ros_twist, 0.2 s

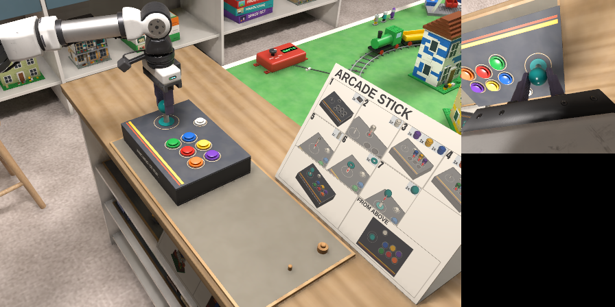R 787 120 114, 0 0 -100, 14 99 0, 33. Camera 252 -716 773, 51 57 -64, 74 -67 0

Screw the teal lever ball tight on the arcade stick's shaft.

twist: {linear: {x: 0.000, y: 0.000, z: 0.000}, angular: {x: 0.00, y: 0.00, z: 0.02}}
gripper: {position: 0.048}
